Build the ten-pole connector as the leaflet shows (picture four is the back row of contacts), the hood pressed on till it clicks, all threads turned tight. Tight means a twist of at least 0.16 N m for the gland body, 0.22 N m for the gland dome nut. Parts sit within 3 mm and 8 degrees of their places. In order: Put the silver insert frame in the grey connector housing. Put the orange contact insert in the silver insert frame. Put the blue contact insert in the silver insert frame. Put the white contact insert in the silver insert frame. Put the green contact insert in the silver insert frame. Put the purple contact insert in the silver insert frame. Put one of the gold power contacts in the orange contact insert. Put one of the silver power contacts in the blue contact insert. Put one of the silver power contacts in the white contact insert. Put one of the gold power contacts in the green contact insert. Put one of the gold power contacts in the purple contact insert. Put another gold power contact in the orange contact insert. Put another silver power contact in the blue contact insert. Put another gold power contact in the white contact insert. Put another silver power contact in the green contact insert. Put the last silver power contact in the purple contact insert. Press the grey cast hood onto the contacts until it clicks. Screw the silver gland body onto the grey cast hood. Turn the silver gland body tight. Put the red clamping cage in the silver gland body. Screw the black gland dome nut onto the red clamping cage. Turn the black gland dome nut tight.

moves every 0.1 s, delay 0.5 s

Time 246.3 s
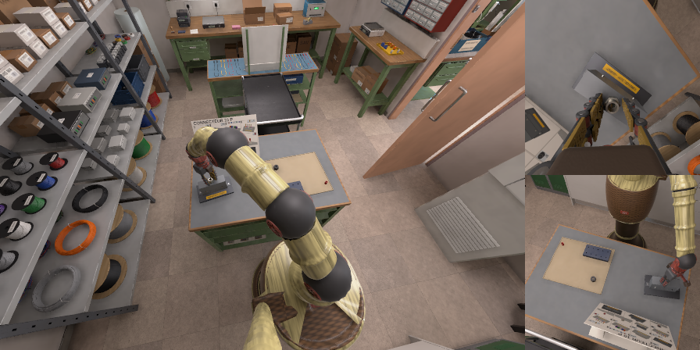C558 R424725383500600500454500411040e480588324

R502498499499446500500
R502498499499446500500
R501498499500446500500
R502498499500447501500
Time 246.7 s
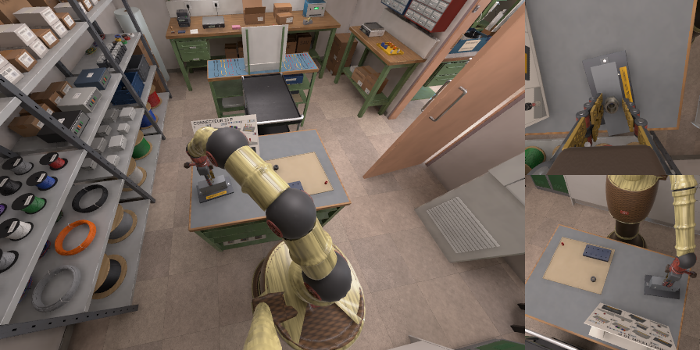C558 R424725383500600500526500403040e480587324

R502498499500447501500
R502498500499446500500
R501498500500446500500
R501498500500446500500
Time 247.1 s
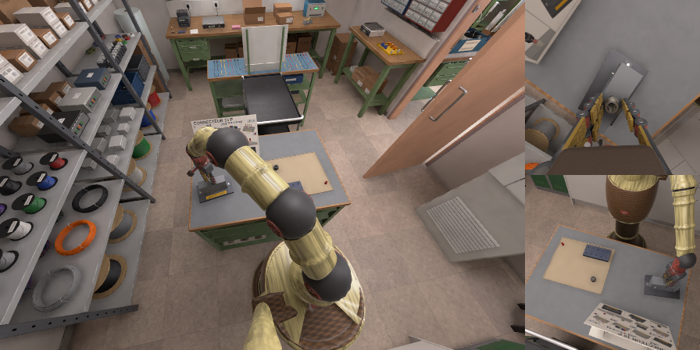C558 R424725383500600500586500448040e480588324

R502498499500446500500
R502498499499446500500
R501498499499447501500
R501498499500447501500
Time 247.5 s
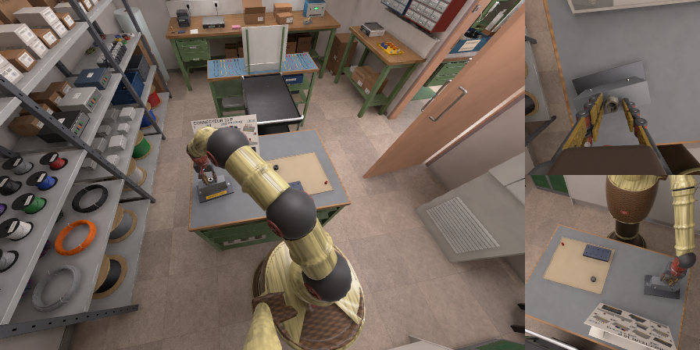C558 R424725383500600500598500521040e480587324

R501498499500446501500
R501498499500446500500
R501498500500450500500
R501498499500468500500
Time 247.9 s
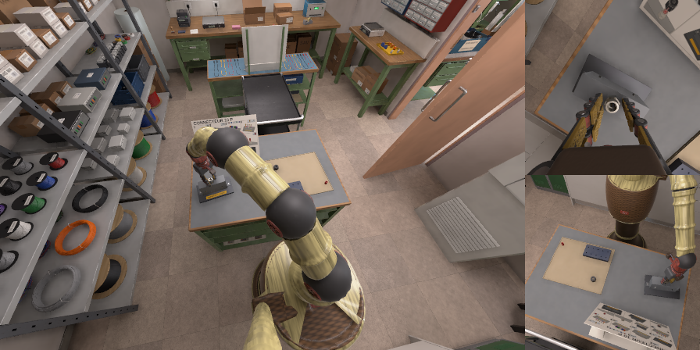C558 R425725383501600500556500583040e480588324

R502498499500487500500
hold
R502498499500500501475
Re495504506
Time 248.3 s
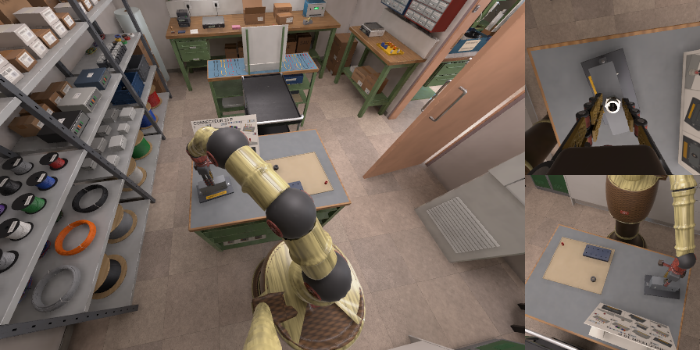C558 R424725383500600500483500599040e480588324

hold
hold
hold
hold
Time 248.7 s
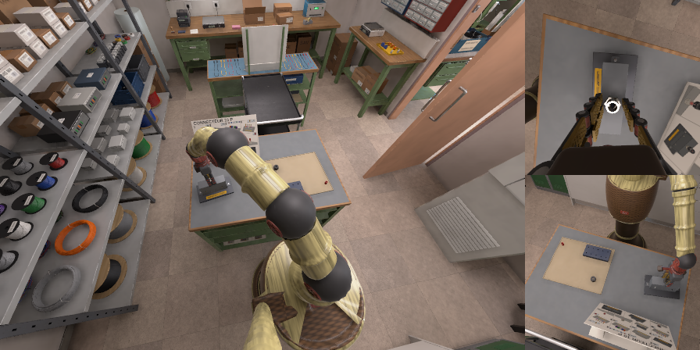C558 R424725383501600500455500590040e480588324

hold
hold
hold
hold
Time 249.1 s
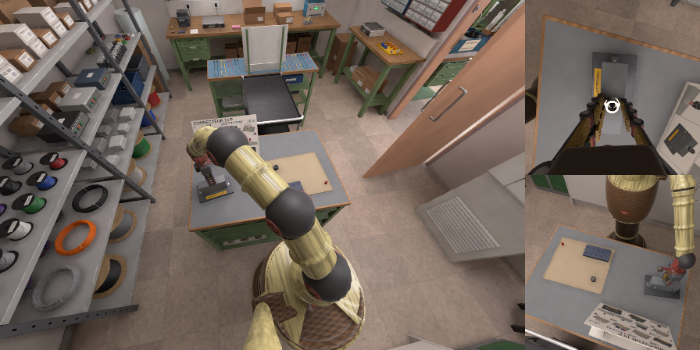C558 R424725384500600500456500590031e480587324

R501498498500522499500
R502498498500544499500
R502498498500556500500
R502498498500557500500
